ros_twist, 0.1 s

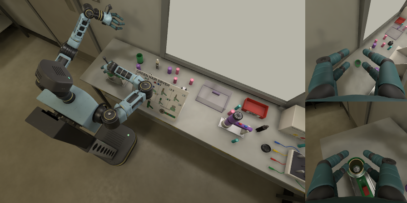R 463 145 955, 28 67 -68, 92 -38 0, 32, tips 19 -24 131, 19 24 131, -19 24 131, -19 -24 131. L 681 84 1230, 56 -57 -60, -71 -71 0, 30, tips 19 23 131, 19 -23 131, -19 -23 131, -19 23 131. Base. Camera -41 -573 1997, 35 21 -91, 47 -88 -2

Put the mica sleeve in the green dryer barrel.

right_twist: {linear: {x: 0.000, y: 0.000, z: 0.000}, angular: {x: 0.00, y: 0.00, z: 0.00}}
right_gripper: {position: 0.053}
right_thumb: {thumb_x: 0.000, thumb_y: 0.000, thumb_z: 0.000}
right_index: {index_x: 0.000, index_y: 0.000, index_z: 0.000}
right_middle: {middle_x: 0.000, middle_y: 0.020, middle_z: 0.000}
right_ring: {ring_x: 0.000, ring_y: -0.021, ring_z: 0.000}
left_twist: {linear: {x: 0.000, y: 0.000, z: 0.000}, angular: {x: 0.00, y: 0.00, z: 0.00}}
left_gripper: {position: 0.030}
left_thumb: {thumb_x: 0.000, thumb_y: 0.000, thumb_z: 0.000}
left_index: {index_x: 0.000, index_y: 0.000, index_z: 0.000}
left_middle: {middle_x: 0.000, middle_y: 0.000, middle_z: 0.000}
left_ring: {ring_x: 0.000, ring_y: 0.000, ring_z: 0.000}
cmd_vel: {linear: {x: 0.000, y: 0.000}, angular: {z: 0.00}}
